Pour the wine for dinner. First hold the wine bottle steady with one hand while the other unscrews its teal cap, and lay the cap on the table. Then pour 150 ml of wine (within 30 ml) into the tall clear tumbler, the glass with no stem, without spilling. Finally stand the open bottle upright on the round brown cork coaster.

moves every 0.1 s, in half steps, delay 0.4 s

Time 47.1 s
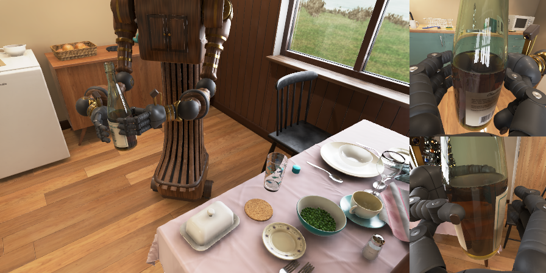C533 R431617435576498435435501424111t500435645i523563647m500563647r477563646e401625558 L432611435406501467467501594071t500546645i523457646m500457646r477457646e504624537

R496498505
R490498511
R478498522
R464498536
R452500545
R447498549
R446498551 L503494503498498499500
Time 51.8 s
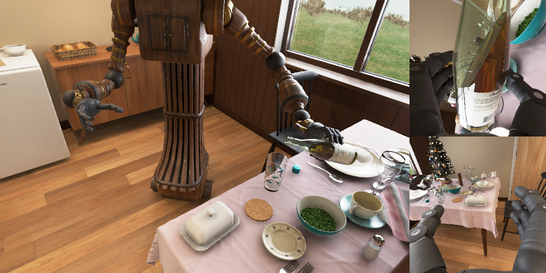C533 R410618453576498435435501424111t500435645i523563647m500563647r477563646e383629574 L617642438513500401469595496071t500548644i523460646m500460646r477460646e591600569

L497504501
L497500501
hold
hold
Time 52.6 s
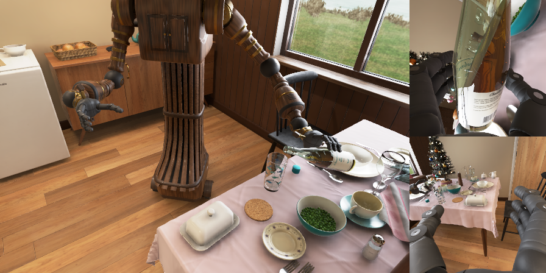C533 R410618453576498435435501424111t500435645i523563647m500563647r477563646e383629574 L618650438515500401469595495071t500548644i523460646m500460646r477460646e585607566

R495498502
hold
hold
R497500501
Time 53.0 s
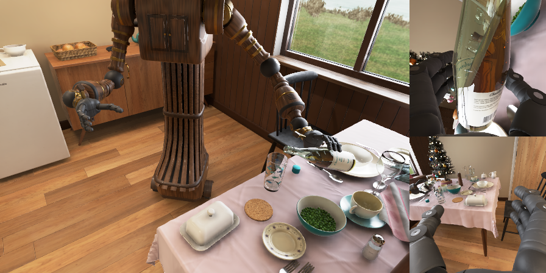C533 R410618453576498435435501424111t500435645i523563647m500563647r477563646e383629574 L618650438515500401469595495071t500548644i523460646m500460646r477460646e585607566

hold
hold
hold
hold
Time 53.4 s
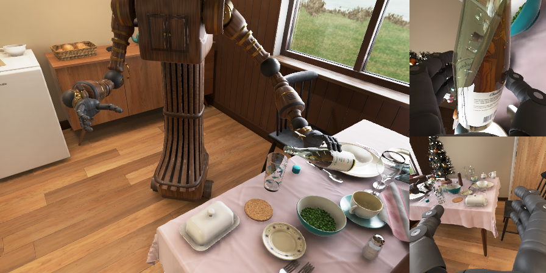C533 R410618453576498435435501424111t500435645i523563647m500563647r477563646e382629574 L618650438515500401469595495071t500548644i523460646m500460646r477460646e585607566

L497492501501500498500
hold
L497490501
L497490503499502497500
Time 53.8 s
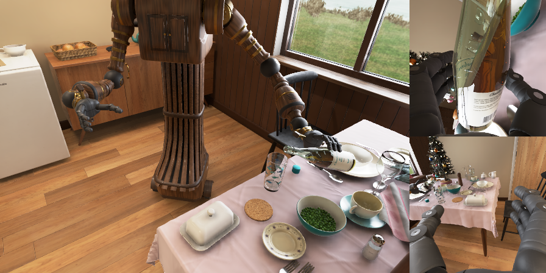C533 R410618453576498435435501424111t500435645i523563647m500563647r477563646e382629574 L618650438515500401469595495071t500548644i523460646m500460646r477460646e585607566

L495488502499502496500
L495488502500502494500
L497486501500502494500
L497488501500502494500
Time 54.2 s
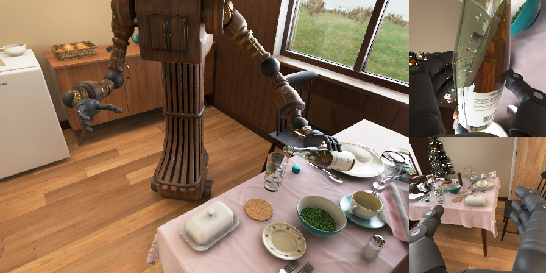C533 R410618453576498435435501424111t500435645i523563647m500563647r477563646e383629574 L618649438514500401470595495071t500548644i523460646m500460646r477460646e585606566

L497486501500502494500
L499484502501500492500
L499484502501500492500
L499484502501500492500
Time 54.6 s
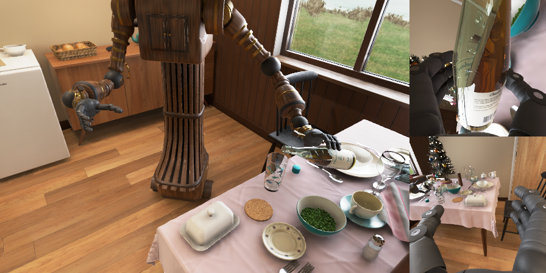C533 R410618453576498435435501424111t500435645i523563647m500563647r477563646e383629574 L617648438513500401473596496071t500548644i523460646m500460646r477460646e586606567

L501484503501500490500t500460491i500518497m500519497r500519497
L499484502501500490500
L499484502501500492500
L499484502499500491500
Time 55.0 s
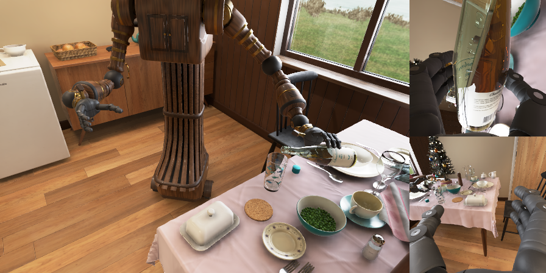C533 R410618453576498435435501424111t500435645i523563647m500563647r477563646e383629574 L617646438513500401479598497071t500549644i523460646m500460646r477460646e588604568

L499484502500500489500
L499482502501500492500
L499482502500500494500
L499482502500500494500
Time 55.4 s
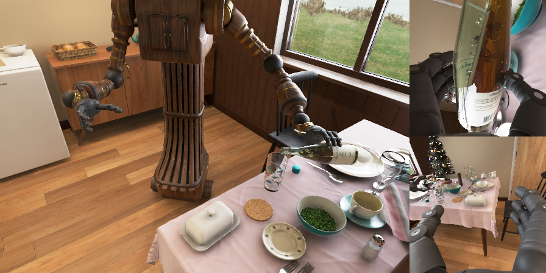C533 R410618453576498435435501424111t500435645i523563647m500563647r477563646e383629574 L618644438513500401486599498071t500549644i523460646m500460646r477460646e589603568

L499484502502500494500
L499486502502500494500
L497488501
L497488501499500497500
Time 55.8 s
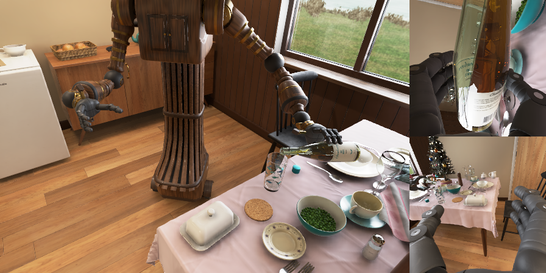C533 R410618453576498435435501424111t500435645i523563647m500563647r477563646e383629574 L618642438513500401491600498071t500549644i523460646m500460646r477460646e591601569

L499490502499500497500
hold
hold
hold
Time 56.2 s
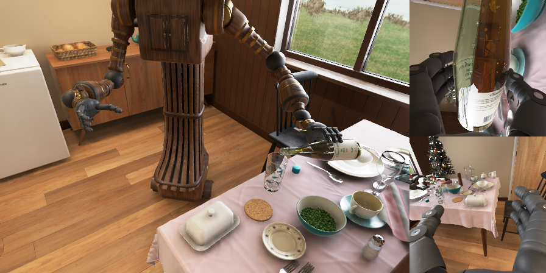C533 R410618453576498435435501424111t500435645i523563647m500563647r477563646e382629574 L618640438513500401494600499071t500549644i523460646m500460646r477460646e592600569

hold
L499492502
hold
L497492503501500498500
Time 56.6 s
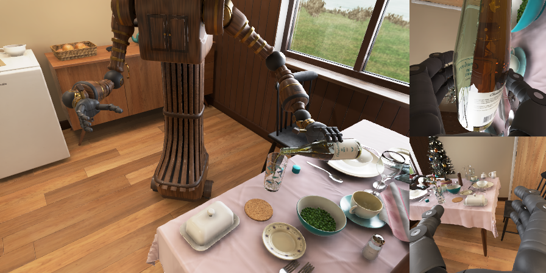C533 R410618453576498435435501424111t500435645i523563647m500563647r477563646e382629574 L618640438513500401494600499071t500549644i523460646m500460646r477460646e592599569

L497492503
hold
hold
hold
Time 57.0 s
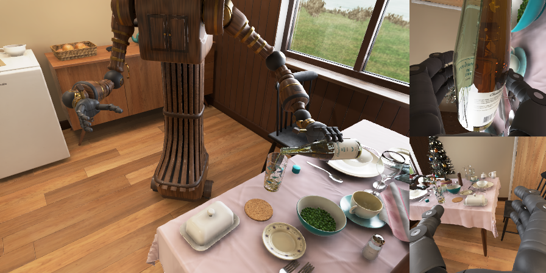C533 R410618453576498435435501424111t500435645i523563647m500563647r477563646e382629574 L618640438513500401495600500071t500549644i523460646m500460646r477460646e592599570

L499492502
hold
hold
hold
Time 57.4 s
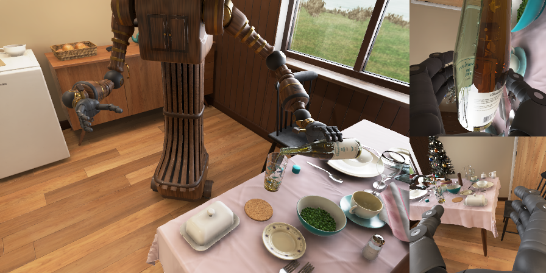C533 R410618453576498435435501424111t500435645i523563647m500563647r477563646e382629574 L618640438513500401495600500071t500549644i523460646m500460646r477460646e592599570

L497492501499502497500
hold
hold
L499494502
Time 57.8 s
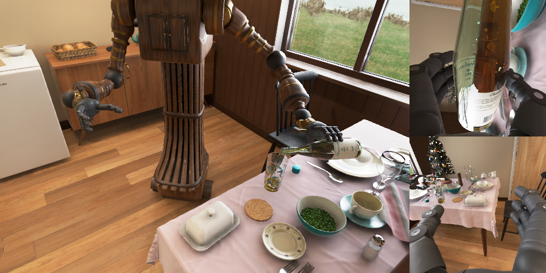C533 R410618453576498435435501424111t500435645i523563647m500563647r477563646e383629574 L618640438513500401495600500071t500549644i523460646m500460646r477460646e592599570

hold
hold
hold
hold
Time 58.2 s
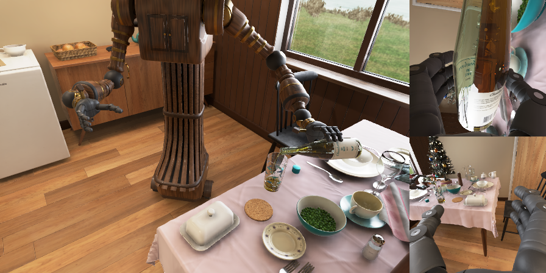C533 R410618453576498435435501424111t500435645i523563647m500563647r477563646e382629574 L618640438512500401496600499071t500549644i523460646m500460646r477460646e592599569

hold
hold
hold
hold
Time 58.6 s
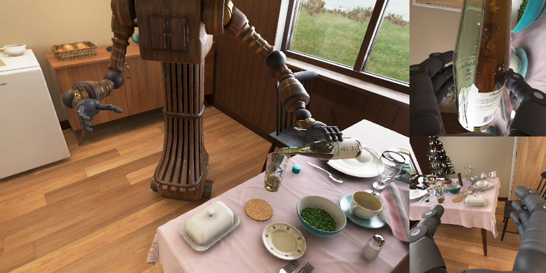C533 R410618453576498435435501424111t500435645i523563647m500563647r477563646e382629574 L618640438512500401496600499071t500549644i523460646m500460646r477460646e592599569

hold
hold
hold
hold
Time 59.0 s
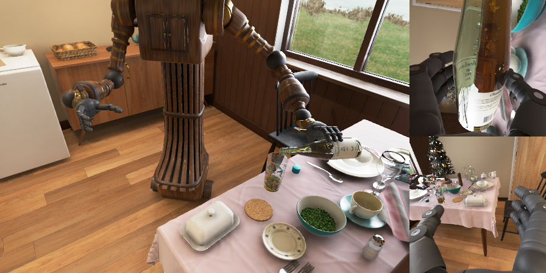C533 R410618453576498435435501424111t500435645i523563647m500563647r477563646e382629574 L618640438512500401496600499071t500549644i523460646m500460646r477460646e592599569

hold
hold
hold
L499492502
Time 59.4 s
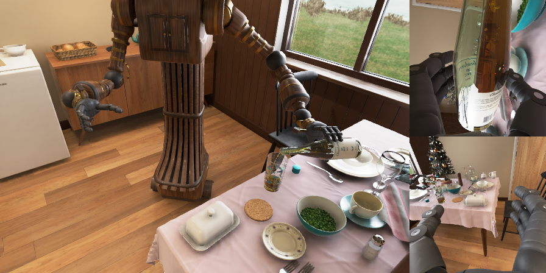C533 R410618453576498435435501424111t500435645i523563647m500563647r477563646e382629574 L618640438512500401496600499071t500549644i523460646m500460646r477460646e592599569

hold
L497492501501500498500
L497492501
hold
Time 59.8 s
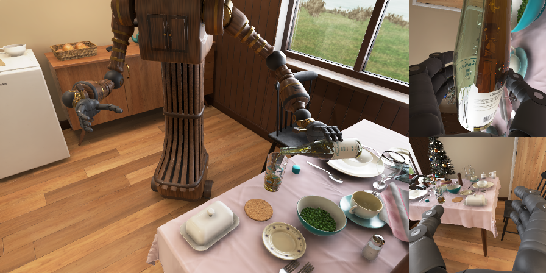C533 R410618453576498435435501424111t500435645i523563647m500563647r477563646e382629574 L618640438512500401496600499071t500549644i523460646m500460646r477460646e592599569

L499492504
hold
hold
hold
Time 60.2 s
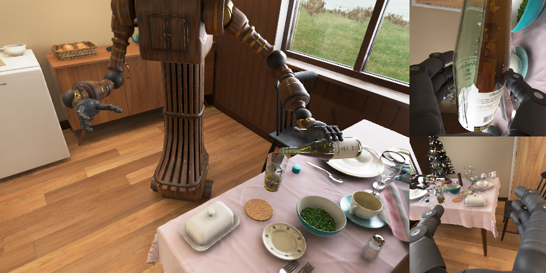C533 R410618453576498435435501424111t500435645i523563647m500563647r477563646e382629574 L618639438512500401497600500071t500549644i523460646m500460646r477460646e593598570

hold
hold
hold
hold
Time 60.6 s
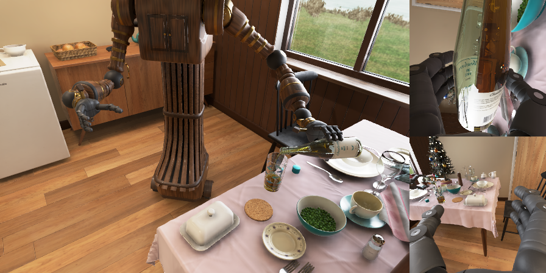C533 R410618453576498435435501424111t500435645i523563647m500563647r477563646e383629574 L618639438512500401497600500071t500549644i523460646m500460646r477460646e593598570

hold
hold
hold
hold
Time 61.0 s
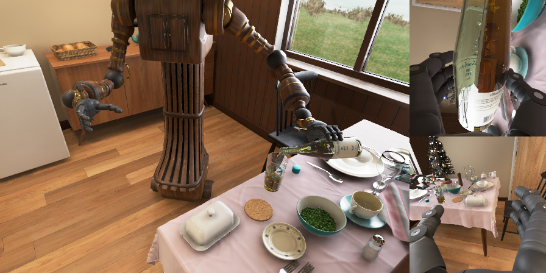C533 R410618453576498435435501424111t500435645i523563647m500563647r477563646e382629574 L618639438512500401497600500071t500549644i523460646m500460646r477460646e593598570

hold
hold
hold
hold
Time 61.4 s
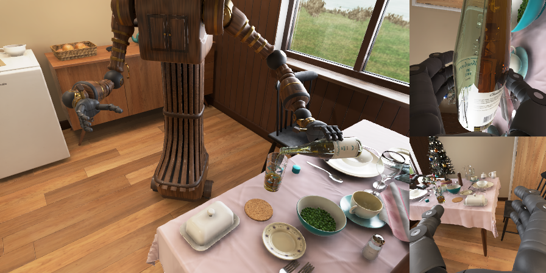C533 R410618453576498435435501424111t500435645i523563647m500563647r477563646e382629574 L618639438512500401497600500071t500549644i523460646m500460646r477460646e593598570

hold
hold
hold
hold
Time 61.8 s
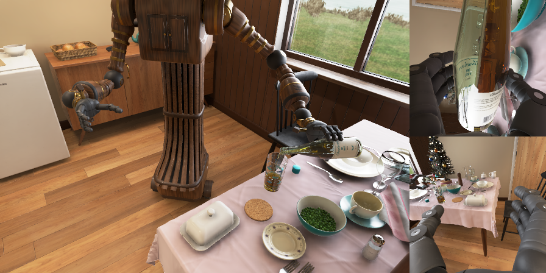C533 R410618453576498435435501424111t500435645i523563647m500563647r477563646e382629574 L618639438512500401497600500071t500549644i523460646m500460646r477460646e593598570

L497492501499500497500
hold
L499492502
L499492502501500498500
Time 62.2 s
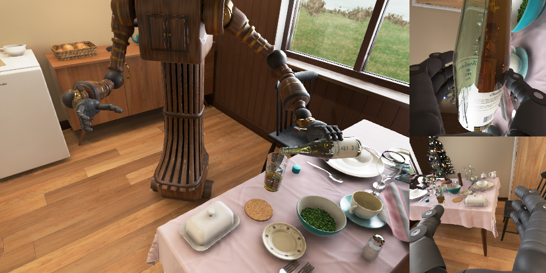C533 R410618453576498435435501424111t500435645i523563647m500563647r477563646e382629574 L618639438512500401497600500071t500549644i523460646m500460646r477460646e593598570

hold
L499492502
hold
hold
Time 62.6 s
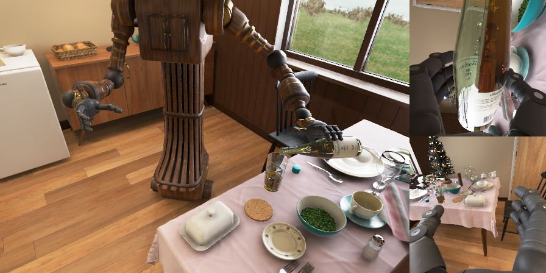C533 R410618453576498435435501424111t500435645i523563647m500563647r477563646e382629574 L618639438512500401498600500071t500549644i523460646m500460646r477460646e593598570

hold
hold
hold
hold
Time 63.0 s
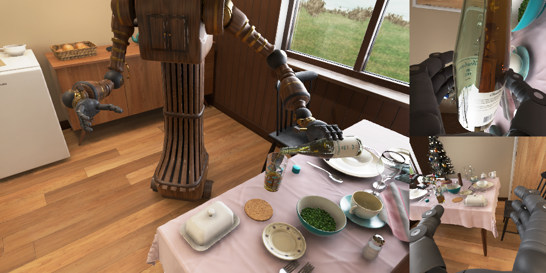C533 R410618453576498435435501424111t500435645i523563647m500563647r477563646e382629574 L618638438512500401498600500071t500549644i523460646m500460646r477460646e593598570

hold
hold
hold
hold
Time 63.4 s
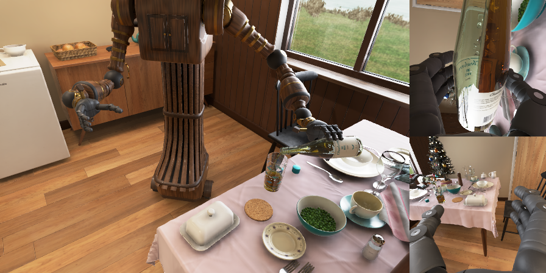C533 R410618453576498435435501424111t500435645i523563647m500563647r477563646e382629574 L618638438512500401498600500071t500549644i523460646m500460646r477460646e593597570

hold
hold
hold
hold
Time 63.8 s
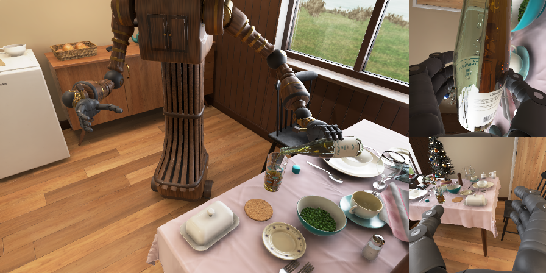C533 R410618453576498435435501424111t500435645i523563647m500563647r477563646e382629574 L618638438512500401498600500071t500549644i523460646m500460646r477460646e593597570

hold
hold
hold
L497492501
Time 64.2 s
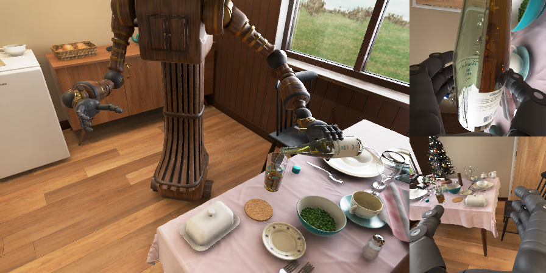C533 R410618453576498435435501424111t500435645i523563647m500563647r477563646e382629574 L618638438512500401498600500071t500549644i523460646m500460646r477460646e593597570

hold
hold
hold
hold
